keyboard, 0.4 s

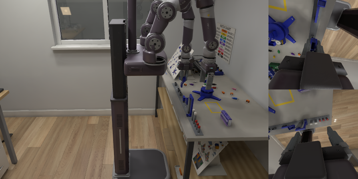R 393 468 1081, 0 100 0, 2 0 -100, 94. L 350 567 1402, 0 100 0, -100 0 -2, 21. Base. Camera 725, 0 42 91, 100 1 0

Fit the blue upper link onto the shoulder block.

L> d67 r32 s2 k1 x21
